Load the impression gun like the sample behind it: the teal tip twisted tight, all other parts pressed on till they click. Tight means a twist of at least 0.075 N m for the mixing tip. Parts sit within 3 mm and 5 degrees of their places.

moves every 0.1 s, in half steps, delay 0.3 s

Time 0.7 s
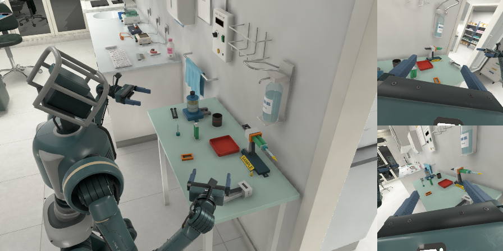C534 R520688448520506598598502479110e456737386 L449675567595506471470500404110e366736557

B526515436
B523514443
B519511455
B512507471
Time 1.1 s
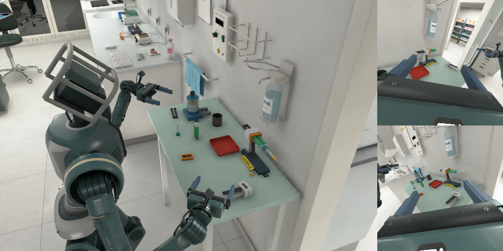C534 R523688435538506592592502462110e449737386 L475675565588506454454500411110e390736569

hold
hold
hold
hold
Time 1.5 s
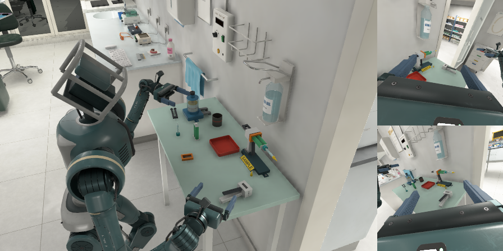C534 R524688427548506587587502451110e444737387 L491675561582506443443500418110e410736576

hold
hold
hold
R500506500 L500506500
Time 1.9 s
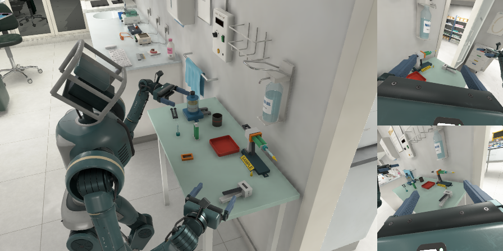C534 R523688427548506587588502452110e443737386 L490675561583506444444500417110e410736576

R500520500e499518501 L500520500e499518499
R500536500e500536500 L500536500e500536500
R500546500e500546500 L500546500e500546500
R500542500e501544499 L500542500e501544501
R500532500e504536498 L500532500e503536506
R500516500e504520498 L500516500e503518506
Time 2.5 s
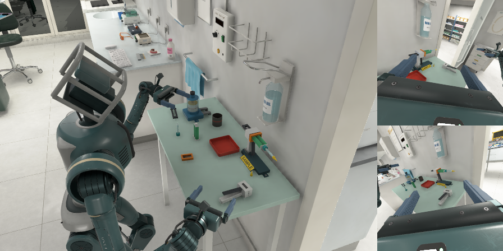C534 R523692427548506587588502452110e443741387 L490679561583506444444500417110e410740576

hold
hold
hold
hold
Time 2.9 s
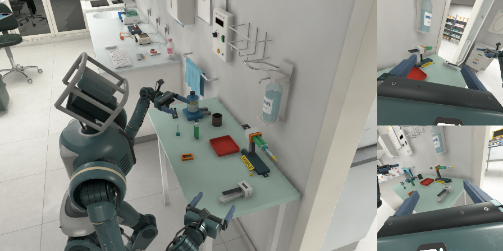C534 R523699427548506587588502452110e444748386 L490686561583506444444500417110e410748576

L502502513502500504500
L507502528502500507500
L512500546499500516500
L517498562493500526460
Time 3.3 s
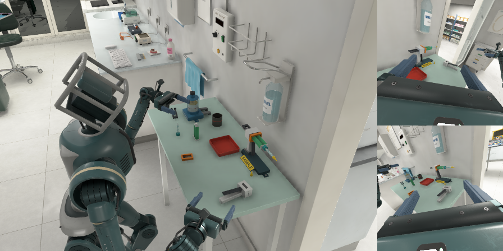C534 R523699427548506587588502452110e443748387 L490686562582507444444500417110e410748576

L521502584484496542460
L520510600477492552460
L515522605474486558460
L505534605473482562460e491428557
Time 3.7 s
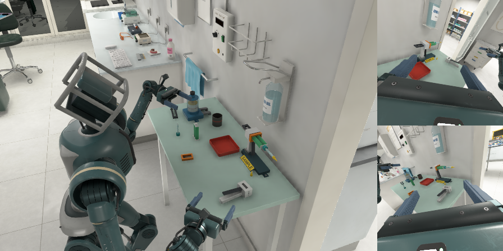C534 R523699427548506587588502452110e443748387 L493687573581518443445489418104e411741585

L496544599472478564461e488434546
L489550595473476562500e486436539
L483558593476472562500e482440532
L477564590477468563500e481444526
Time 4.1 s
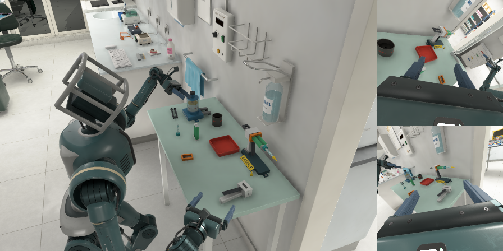C534 R523699427548506587588502452110e443748387 L496692595573542446466452419068e410726600

L471568585479464562500
L470568581481462559500e480440522
L467570578483460557500e481434521
L464570578486456557500e496444516
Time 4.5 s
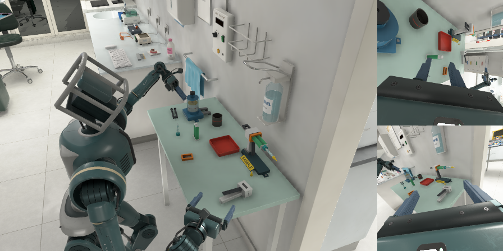C534 R523699427548506587588502452110e443748387 L492705615559563450511432428043e407712607

L461570578488452557500e513462509
L460568574491450557500e530480506
L459564571494448557500e543492501
L461560570495446555500e555498496
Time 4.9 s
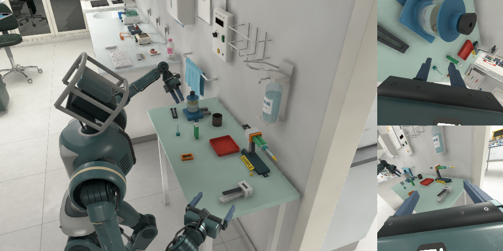C534 R523699427548506587588502452110e443748387 L484721632542580457560440447043e405700611

L466554567500442554500
L472544561502442551500
L481528548505450542500
L490514532504464531500
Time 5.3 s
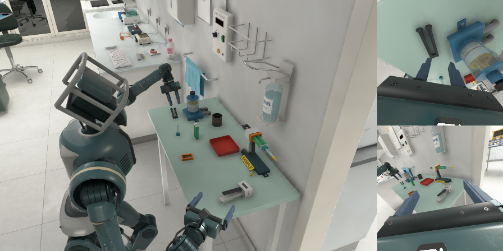C534 R523699427548506587588502452110e443748387 L476734648522591465594471481043e413697611

L498508517505478518500
L503506508503488508500
hold
L503502500500498500500
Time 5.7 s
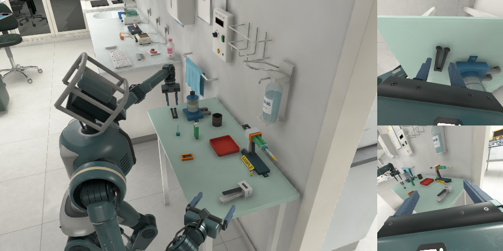C534 R523699427548506587588502452110e443748387 L472738657506596473599498514043e427693609

hold
hold
hold
L501506496
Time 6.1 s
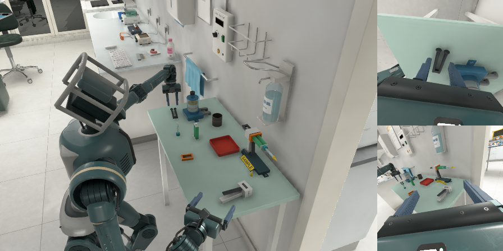C534 R523699427548506587588502452110e443748387 L472739658505596474598500518043e429692609

L504516490
L505532486500502500500
L505540483
L505538486
L504530490
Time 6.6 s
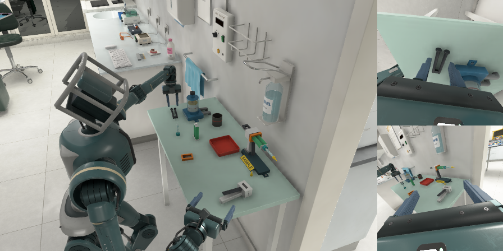C534 R523699427548506587588502452110e443748387 L473741656505596474598500518043e428694609

L503518494499500499500
hold
hold
L500500500500500500460
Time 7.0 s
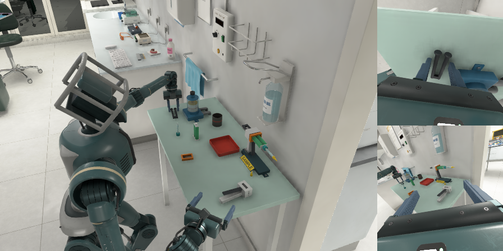C534 R523699427548506587588502452110e443748387 L474749653505596474599500517043e424699609

L500500500500500500460
L500500500500500500463
hold
hold
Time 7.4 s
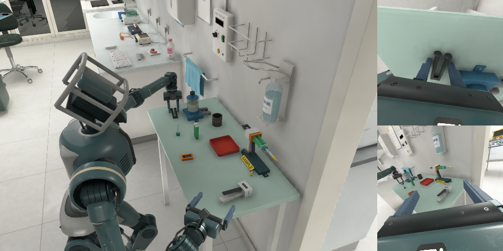C534 R523699427548506587588502452110e443748387 L474750653505596473599499517037e424699609

hold
L500484500
L501468499
L505456491503500497500
L509450481504500496500
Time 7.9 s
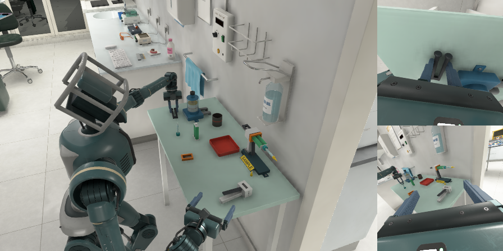C534 R523699427548506587588502452110e443748387 L474750653505596473599499517030e424699609

L514446464505500494500
L523446445505500491500
L530450425507504490500
L538454410509506487500e447478508
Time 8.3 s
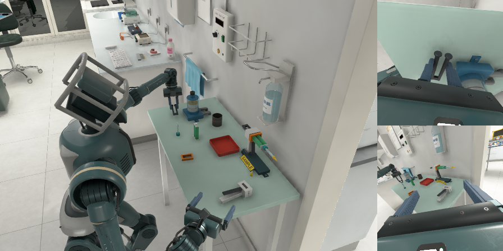C534 R523699427548506587588502452110e443748387 L475741651507597475599498517030e420698610

L543458396511510485500
L549462387511512483500
L551468384511514483500
L553472383513516482500
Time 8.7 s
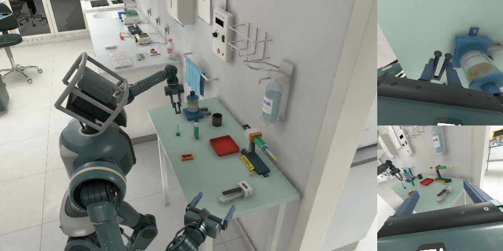C534 R523699427548506587588502452110e443748387 L481731636513597481598489514030e409695612

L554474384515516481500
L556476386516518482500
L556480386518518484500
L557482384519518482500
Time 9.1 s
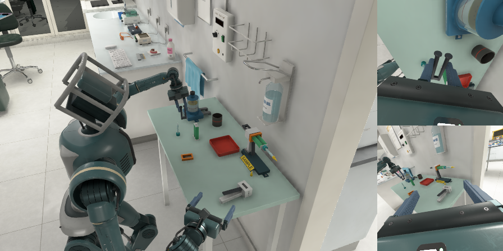C534 R523699427548506587588502452110e444748387 L491724612523597488597477502030e406694612

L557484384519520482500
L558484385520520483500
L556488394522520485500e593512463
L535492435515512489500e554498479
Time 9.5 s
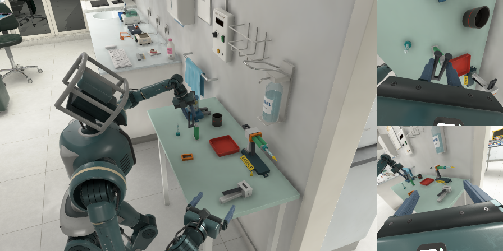C534 R523699427548506587588502452110e444748387 L502719587535594497593465486019e419702609

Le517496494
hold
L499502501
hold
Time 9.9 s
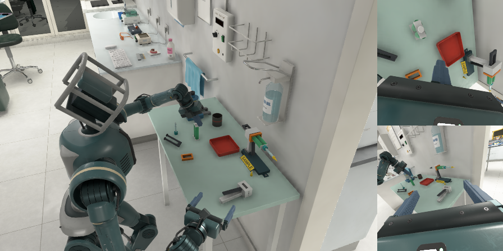C534 R523699427548506587588502452110e443748387 L513716566545589506586459469000e436705603

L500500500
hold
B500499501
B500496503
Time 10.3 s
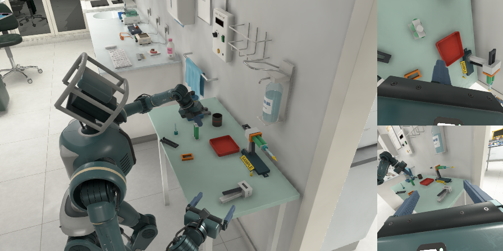C534 R523699427548506587588502452110e443748387 L512716566545589505585458469000e436705603

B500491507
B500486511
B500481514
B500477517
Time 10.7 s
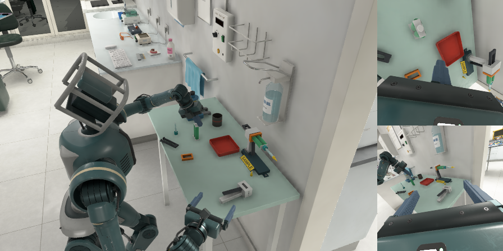C534 R524699427548506588588502452110e444748386 L512716566545589505586458470000e436705603

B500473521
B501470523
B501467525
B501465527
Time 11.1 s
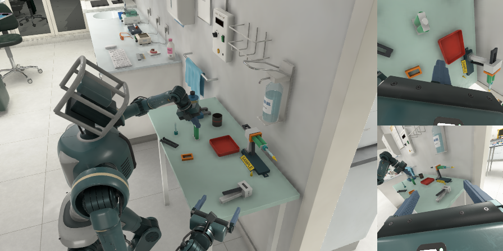C534 R527699424544506590590502456110e449748380 L510716562545589507587458473000e432705596

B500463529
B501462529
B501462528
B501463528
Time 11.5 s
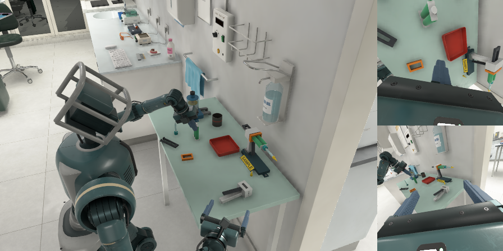C534 R534699419536506593593502463110e459748370 L506716556544589511589458480000e426705585

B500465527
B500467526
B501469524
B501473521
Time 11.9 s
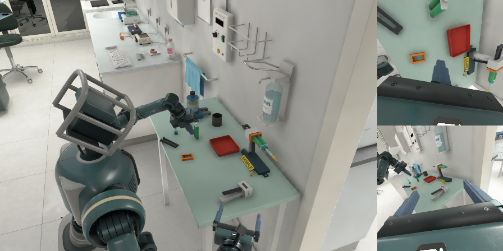C534 R542699415528506596596502472110e471748360 L502716548543589515590458488000e420705570

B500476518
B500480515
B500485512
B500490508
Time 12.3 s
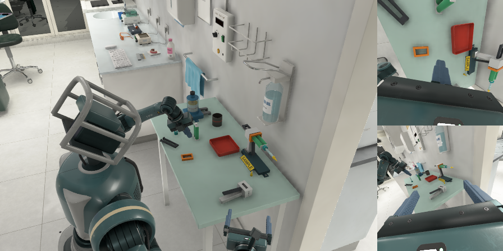C534 R549699412522506597598502478110e482748352 L499716542542589518591458494000e416705558

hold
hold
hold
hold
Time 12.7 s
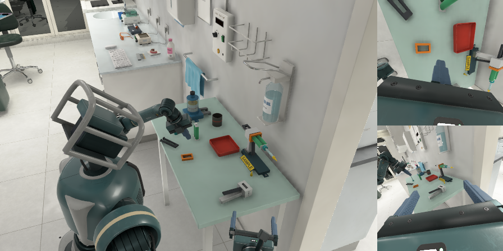C534 R551699411519506598598502481110e488748348 L498716540541589519591458497000e414705552

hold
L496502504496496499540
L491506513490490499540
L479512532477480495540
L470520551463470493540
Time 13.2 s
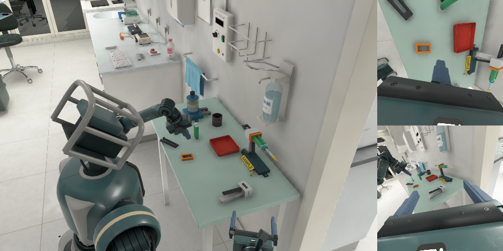C534 R551699411519506598598502481110e488748348 L498716540541589519591458497000e414705552

L456528569452462494537
L450532579446460497500
L443536583443458500500
L437538584445460501500
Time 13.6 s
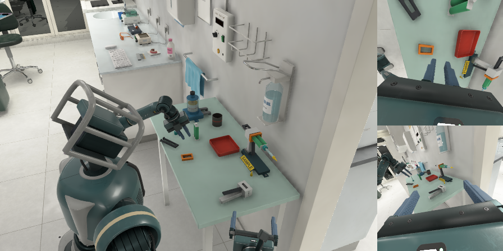C534 R551699411519506598598502481110e488748348 L494718546542590510589457517026e406706552

L427542580449462505500
L421546577455466508500
L424548566464472507500
L432546551472476507500
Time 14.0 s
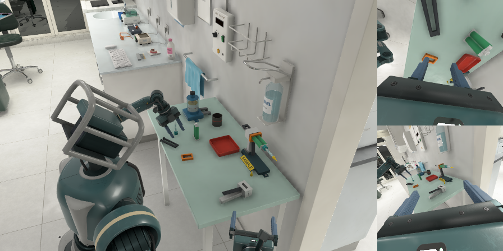C534 R551699411519506598598502481110e488748348 L482726563543589485577473557054e391703551

L451536533483484506500
L473524518493492505500
L488512508
hold
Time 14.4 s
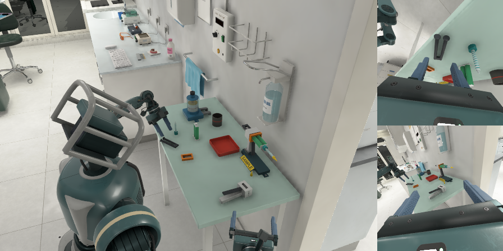C534 R551699411519506598598502481110e488748348 L466736578543585469563496578054e383701550

hold
L501500499500498500500
hold
L500500500
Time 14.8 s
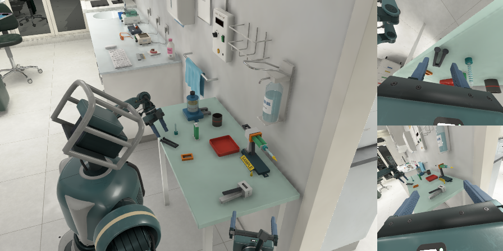C534 R551699411519506598598502481110e488748348 L463740580543584468560500580054e382700549

hold
hold
L504510496
L508520491
L516534485499502501500
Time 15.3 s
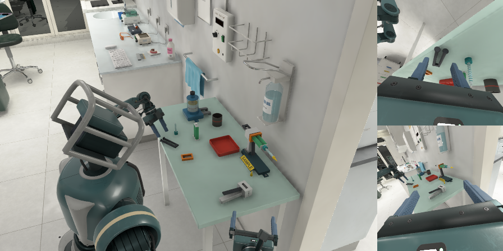C534 R551699411519506598598502481110e488748348 L463740580543584468559500581054e382700549

L522540482e515534495
L519536485e513528495
L511526491
L506512497
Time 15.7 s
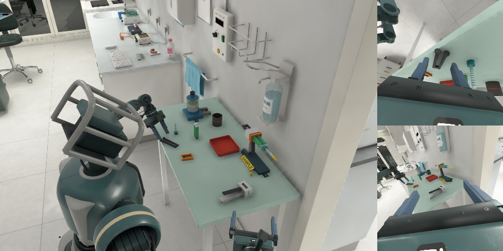C534 R551699411519506598598502481110e488748348 L464744578543584468560501580054e382702549

hold
hold
L500500500501500501460
L500500500501500501460
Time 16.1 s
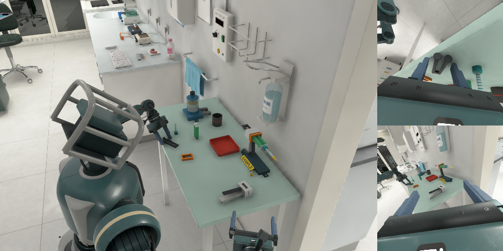C534 R551699411519506598598501481110e488748348 L467749576543584467560501580054e384706548

L500500500500500500460
L500500500500500500460
hold
hold
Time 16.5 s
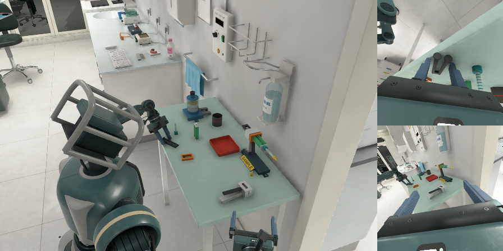C534 R551699411519506598598502481110e488748348 L468749576542585468560501580041e384706548

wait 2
L500486500
L501474499
L511466488503500500500
L523466472506500497500
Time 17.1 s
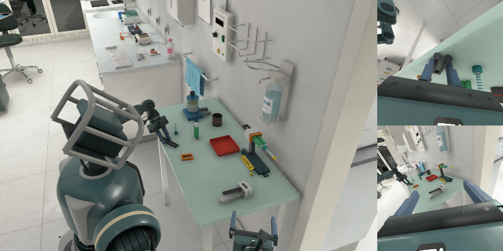C534 R551699411519506598598502481110e488748348 L468749576542585468560501580030e384706548

L539464446511498494500
L552462423515496492500
L556464405518496489500
L556466397519500488500e497498500
